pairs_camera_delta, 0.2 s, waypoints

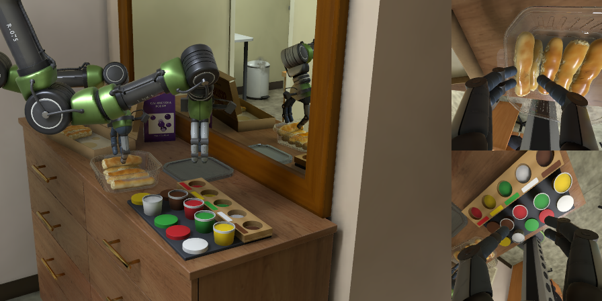R -63 2 1443, -2 94 34, 3 34 -94, 58, tips 0 -38 145, 12 37 146, -12 37 146. L -315 11 1784, -10 85 52, 39 52 -76, 33, tips 0 26 145, 12 -24 147, -12 -24 147. Base. Camera 1588, 2 -94 -34

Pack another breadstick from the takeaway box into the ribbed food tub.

R: position x=+0 y=+0 z=+0 grip=+1 thumb thumb_x=+0 thumb_y=+0 thumb_z=+0 index index_x=+0 index_y=+0 index_z=+0 middle middle_x=+0 middle_y=+0 middle_z=+0 | L: position x=-39 y=-49 z=+46 rotation rx=-4.8 ry=-3.2 rz=-1.8 grip=+1 thumb thumb_x=+0 thumb_y=+0 thumb_z=+0 index index_x=+0 index_y=-1 index_z=+0 middle middle_x=+0 middle_y=+0 middle_z=+0 | base forward=+0 left=-1 turn_left=+0.0
